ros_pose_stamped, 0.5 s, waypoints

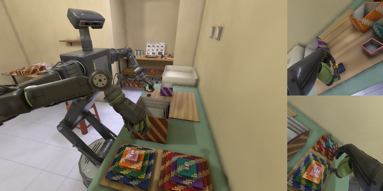R 453 -382 238, -1 0 -100, 100 0 -1, 38, tips 15 20 124, 24 74 126, 6 73 125, -10 40 66, -22 39 60. L 354 316 44, 1 0 -100, -100 -1 -1, 8, tips 18 -30 107, 18 -62 108, 6 -44 67, -10 -41 60, -21 -40 54. Base. Camera 574 -729 581, -22 85 -47, 97 25 0
right_pose: {position: {x: 0.4531, y: -0.3819, z: 0.2381}, orientation: {x: -0.707, y: -0.707, z: 0.001, w: 0.003}}
right_gripper: {position: 0.0380}
right_thumb: {thumb_x: 0.0149, thumb_y: 0.0203, thumb_z: 0.1243}
right_index: {index_x: 0.0236, index_y: 0.0735, index_z: 0.1257}
right_middle: {middle_x: 0.0060, middle_y: 0.0731, middle_z: 0.1253}
right_ring: {ring_x: -0.0097, ring_y: 0.0401, ring_z: 0.0662}
right_little: {little_x: -0.0215, little_y: 0.0390, little_z: 0.0597}
left_pose: {position: {x: 0.3541, y: 0.3159, z: 0.0443}, orientation: {x: -0.710, y: 0.704, z: -0.003, w: 0.002}}
left_gripper: {position: 0.0084}
left_thumb: {thumb_x: 0.0179, thumb_y: -0.0298, thumb_z: 0.1067}
left_index: {index_x: 0.0177, index_y: -0.0622, index_z: 0.1082}
left_middle: {middle_x: 0.0064, middle_y: -0.0440, middle_z: 0.0673}
left_ring: {ring_x: -0.0096, ring_y: -0.0410, ring_z: 0.0598}
left_little: {little_x: -0.0214, little_y: -0.0402, little_z: 0.0542}
base: {forward: 0.0000, left: 0.0000, turn_left: 0.000}

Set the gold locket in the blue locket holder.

right_pose: {position: {x: 0.4537, y: -0.3820, z: 0.2379}, orientation: {x: -0.707, y: -0.707, z: 0.000, w: 0.001}}
right_gripper: {position: 0.0378}
right_thumb: {thumb_x: 0.0151, thumb_y: 0.0207, thumb_z: 0.1243}
right_index: {index_x: 0.0237, index_y: 0.0737, index_z: 0.1255}
right_middle: {middle_x: 0.0060, middle_y: 0.0733, middle_z: 0.1253}
right_ring: {ring_x: -0.0098, ring_y: 0.0399, ring_z: 0.0661}
right_little: {little_x: -0.0205, little_y: 0.0391, little_z: 0.0597}
left_pose: {position: {x: 0.3544, y: 0.3159, z: 0.0166}, orientation: {x: -0.708, y: 0.706, z: 0.000, w: 0.001}}
left_gripper: {position: 0.0056}
left_thumb: {thumb_x: 0.0176, thumb_y: -0.0310, thumb_z: 0.1056}
left_index: {index_x: 0.0190, index_y: -0.0593, index_z: 0.1072}
left_middle: {middle_x: 0.0063, middle_y: -0.0440, middle_z: 0.0674}
left_ring: {ring_x: -0.0105, ring_y: -0.0415, ring_z: 0.0591}
left_little: {little_x: -0.0206, little_y: -0.0400, little_z: 0.0534}
base: {forward: 0.0002, left: -0.0001, turn_left: 0.000}
